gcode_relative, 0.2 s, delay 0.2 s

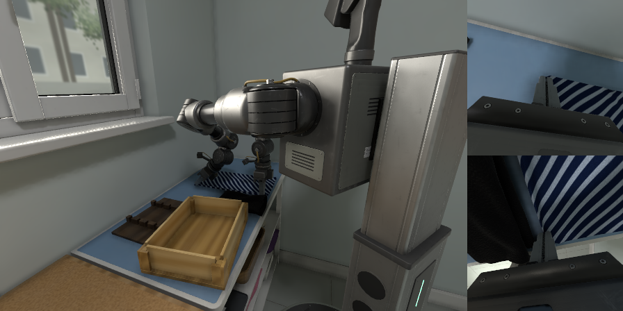R 383 37 19, 1 0 -100, 61 -80 1, 2. L 645 236 21, 56 42 -71, 60 -80 1, 2. Base. Camera -296 565 456, 83 -48 -29, -50 -86 -2

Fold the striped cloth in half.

T1 G91 G1 X0.0 Y0.0 Z0.0 A0.0 B0.0 C0.0 S0.1
T2 G91 G1 X0.3 Y0.5 Z0.0 A0.0 B0.0 C0.0 S0.1
